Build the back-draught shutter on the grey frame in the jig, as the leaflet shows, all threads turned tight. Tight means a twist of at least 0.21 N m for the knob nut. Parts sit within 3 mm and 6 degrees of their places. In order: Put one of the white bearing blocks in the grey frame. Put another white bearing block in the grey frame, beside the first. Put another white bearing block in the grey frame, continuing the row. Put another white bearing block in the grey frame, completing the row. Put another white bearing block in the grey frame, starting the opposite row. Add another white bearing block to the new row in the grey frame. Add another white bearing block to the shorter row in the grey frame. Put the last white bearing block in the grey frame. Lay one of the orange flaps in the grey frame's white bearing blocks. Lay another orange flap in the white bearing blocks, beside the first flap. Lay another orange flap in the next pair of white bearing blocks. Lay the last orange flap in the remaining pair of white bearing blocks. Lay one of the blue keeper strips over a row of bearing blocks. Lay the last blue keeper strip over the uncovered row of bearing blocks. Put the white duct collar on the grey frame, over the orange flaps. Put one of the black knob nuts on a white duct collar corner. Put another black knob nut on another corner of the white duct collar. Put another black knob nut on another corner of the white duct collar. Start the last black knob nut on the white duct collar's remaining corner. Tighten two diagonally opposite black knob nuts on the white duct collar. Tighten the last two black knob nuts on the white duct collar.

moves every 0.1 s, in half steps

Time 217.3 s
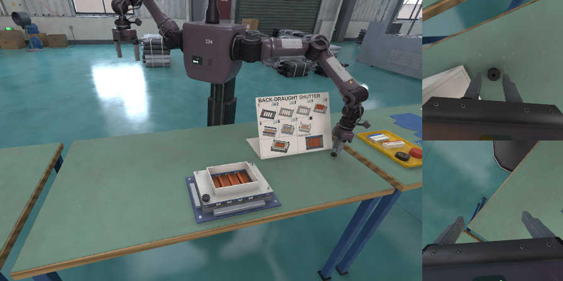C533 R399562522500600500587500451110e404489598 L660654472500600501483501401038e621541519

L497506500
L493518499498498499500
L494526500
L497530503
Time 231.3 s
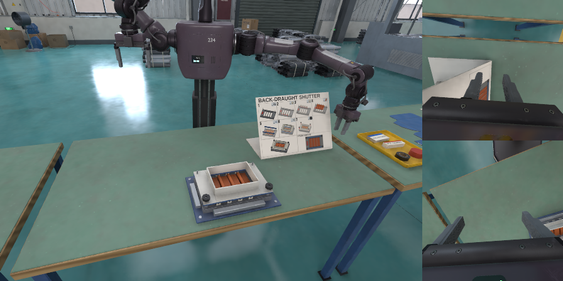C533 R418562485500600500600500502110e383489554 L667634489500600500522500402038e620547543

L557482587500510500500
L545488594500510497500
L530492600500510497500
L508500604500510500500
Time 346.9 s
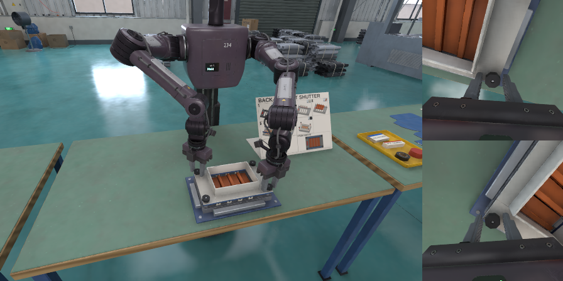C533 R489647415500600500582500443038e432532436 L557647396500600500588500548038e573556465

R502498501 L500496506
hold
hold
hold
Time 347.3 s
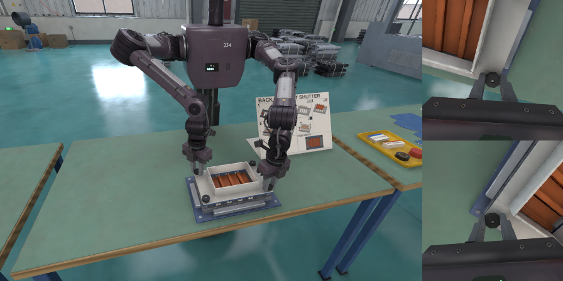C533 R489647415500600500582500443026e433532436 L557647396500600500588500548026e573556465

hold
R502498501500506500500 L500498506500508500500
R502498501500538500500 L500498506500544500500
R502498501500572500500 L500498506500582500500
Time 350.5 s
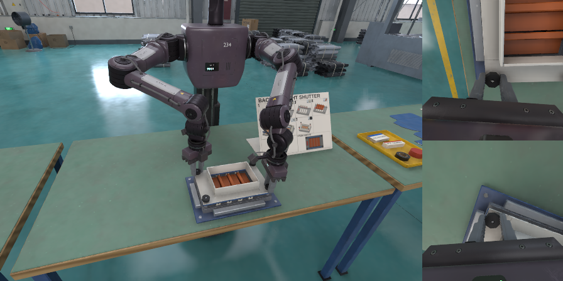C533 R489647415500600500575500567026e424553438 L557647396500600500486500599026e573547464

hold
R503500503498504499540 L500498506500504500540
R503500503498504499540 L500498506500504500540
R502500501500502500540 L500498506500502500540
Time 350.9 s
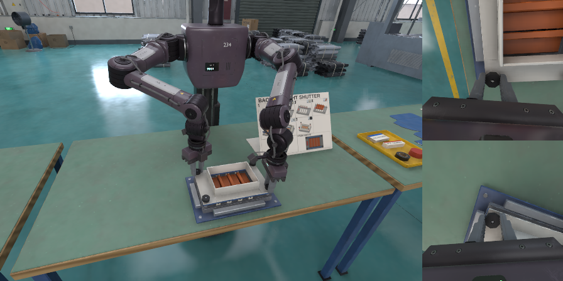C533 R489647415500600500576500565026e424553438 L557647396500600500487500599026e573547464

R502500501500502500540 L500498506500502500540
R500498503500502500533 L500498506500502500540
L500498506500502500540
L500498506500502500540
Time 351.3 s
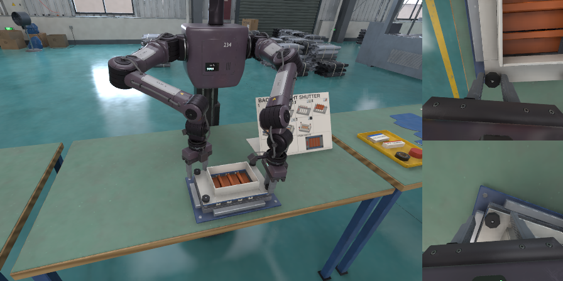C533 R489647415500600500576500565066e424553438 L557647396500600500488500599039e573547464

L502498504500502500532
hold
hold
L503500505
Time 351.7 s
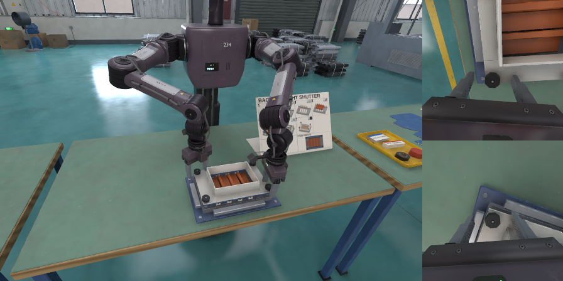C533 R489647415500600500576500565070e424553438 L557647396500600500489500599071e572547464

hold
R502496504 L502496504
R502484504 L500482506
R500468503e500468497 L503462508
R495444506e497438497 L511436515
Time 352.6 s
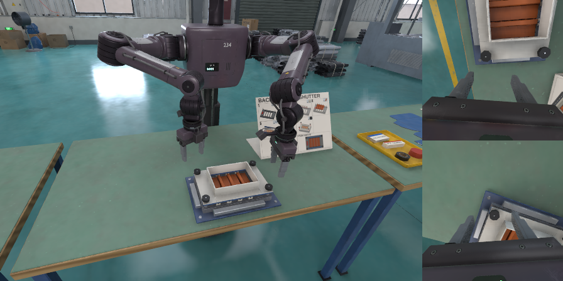C533 R483627420500600500576500565070e417532441 L563626403500600500488500599071e588531470

R450462555e446470535 L525480527
R460486540 L511496512
R476504522
R492506509
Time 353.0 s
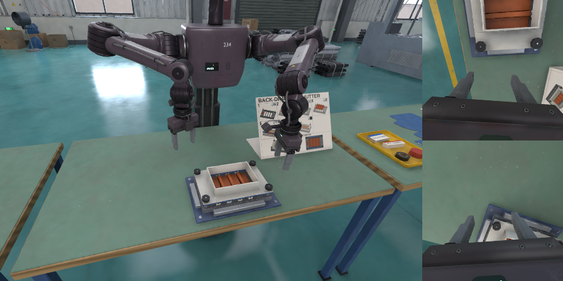C533 R475623429500600500576500565070e408529448 L567623406500600500488500599071e592529472

hold
hold
hold
R500498503
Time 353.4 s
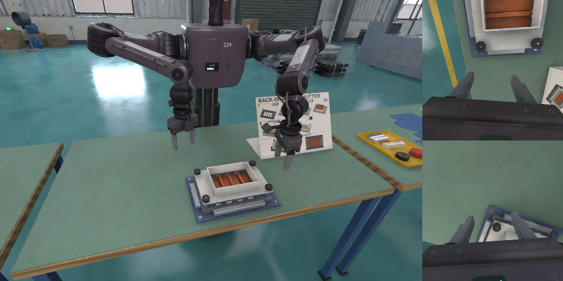C533 R475624429500600500576500565070e408529448 L567624406500600500488500599071e592529472

hold
hold
hold
hold
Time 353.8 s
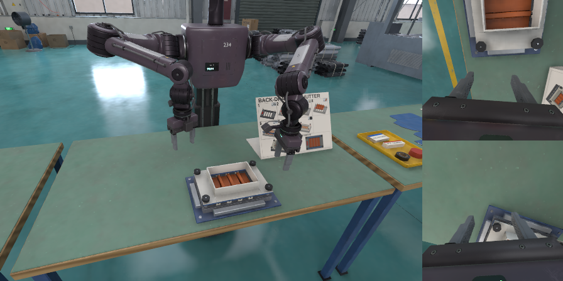C533 R475624429500600500576500565070e408529448 L567624406500600500488500599071e592529472

hold
hold
hold
hold
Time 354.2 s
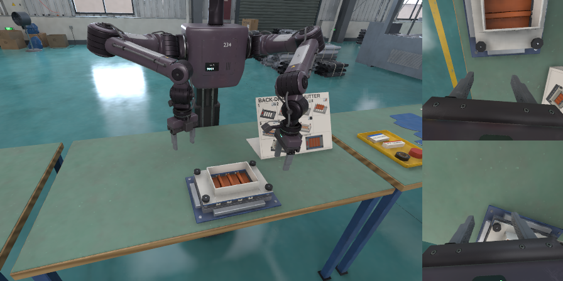C533 R475624429500600500576500565070e408529448 L567624406500600500488500599071e592529472

done
